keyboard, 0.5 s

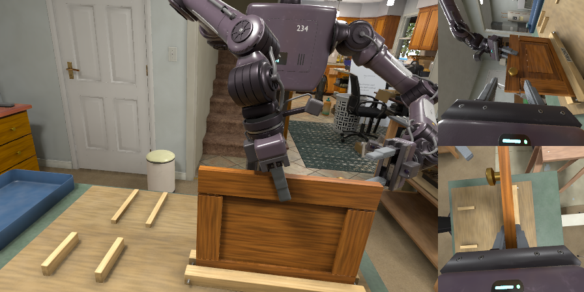R 135 255 439, 37 93 -4, -10 -1 -99, 18. L 335 240 511, -87 0 -49, 0 100 -1, 58. Base. Camera 495, 2 36 93, 100 -5 0

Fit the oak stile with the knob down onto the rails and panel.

R> d1 f10 x18 L> d1
